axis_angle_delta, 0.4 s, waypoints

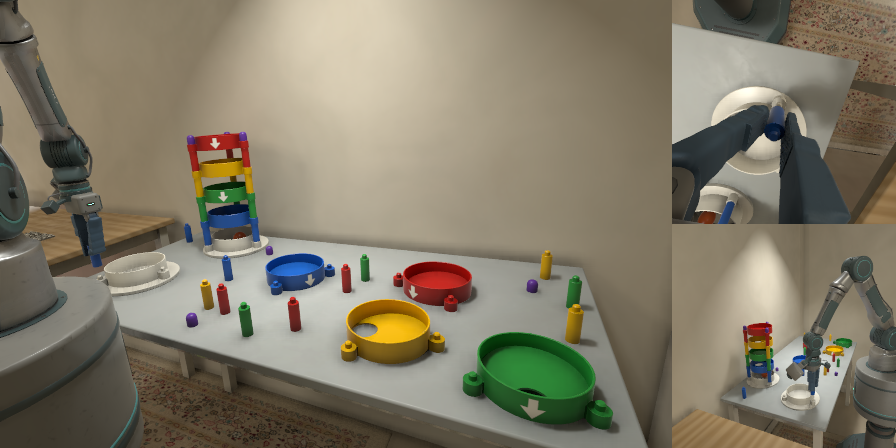R 345 298 109, 0 0 -100, 12 99 0, 20. Base. Camera -180 -664 397, 86 43 -28, 43 -90 -6

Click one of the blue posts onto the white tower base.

position: -0.1 0.1 -0.4; gripper: 0.0
base: 0.0 0.0 0.0
